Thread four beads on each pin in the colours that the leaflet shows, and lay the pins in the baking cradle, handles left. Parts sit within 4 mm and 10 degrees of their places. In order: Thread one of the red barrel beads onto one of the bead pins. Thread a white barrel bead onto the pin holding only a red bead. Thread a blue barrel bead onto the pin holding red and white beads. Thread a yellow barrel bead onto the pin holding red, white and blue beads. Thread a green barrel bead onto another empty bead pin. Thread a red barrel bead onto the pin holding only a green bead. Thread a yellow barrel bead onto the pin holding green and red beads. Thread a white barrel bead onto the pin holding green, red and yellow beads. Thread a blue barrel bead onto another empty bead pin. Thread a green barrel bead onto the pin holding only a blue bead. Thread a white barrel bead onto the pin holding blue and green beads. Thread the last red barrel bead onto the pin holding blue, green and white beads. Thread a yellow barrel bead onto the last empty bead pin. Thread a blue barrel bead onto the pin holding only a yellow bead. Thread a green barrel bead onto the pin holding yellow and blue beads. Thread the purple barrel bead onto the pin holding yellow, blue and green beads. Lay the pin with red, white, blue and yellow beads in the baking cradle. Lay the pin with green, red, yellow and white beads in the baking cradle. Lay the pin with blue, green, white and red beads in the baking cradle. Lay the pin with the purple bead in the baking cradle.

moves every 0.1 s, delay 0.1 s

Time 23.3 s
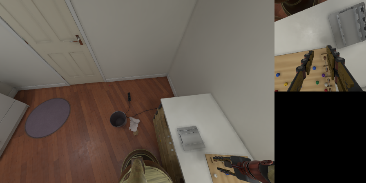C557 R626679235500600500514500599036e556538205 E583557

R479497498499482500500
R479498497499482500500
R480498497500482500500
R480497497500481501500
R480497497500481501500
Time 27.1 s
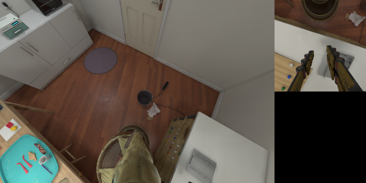C569 R583676169500600500522500597036e510532186 E623569

B452518501
B448520501
B445521501
B443522501
B440522501
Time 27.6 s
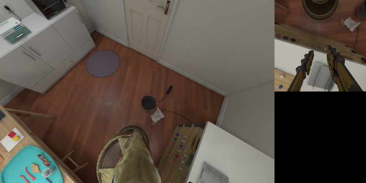C569 R583676169500600500522500597036e511532186 E623569

B438523501
B436524501
B435525501
B434525501
B433526501
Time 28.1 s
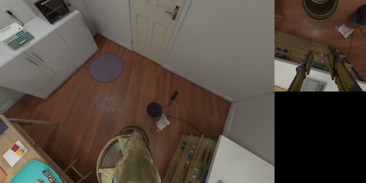C569 R583676169500600500522500597036e511532186 E623569

B432526501
B432526501
B432525501
B433525501
B434525501
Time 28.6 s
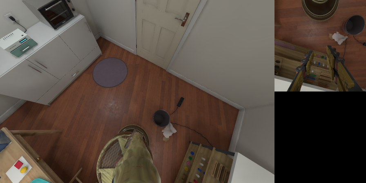C569 R583676169500600500522500597036e511532186 E623569

B435525501
B437524501
B440523501
B442522501
B444521501
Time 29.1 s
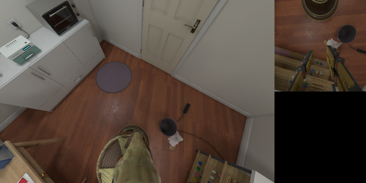C569 R583676168500600500522500597036e512532185 E623569

B447520501
B451518501
B454517500
B458516500
B462515501
